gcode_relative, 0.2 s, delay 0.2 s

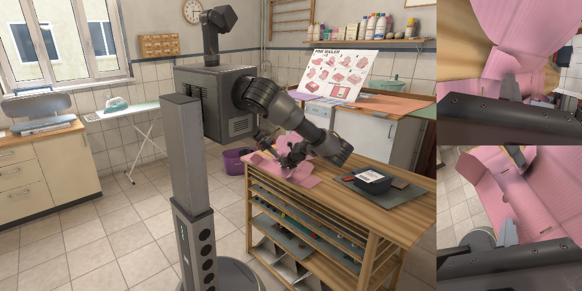R 475 -23 890, 17 63 -76, 97 -25 1, 0. L 563 109 893, 35 -65 -68, -12 -75 65, 0. Base. Camera -544 -895 1609, 51 76 -40, 82 -57 -6

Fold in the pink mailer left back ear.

T2 G91 G1 X-9.0 Y18.0 Z8.2 A-0.6 B1.3 C-0.5 S0.0
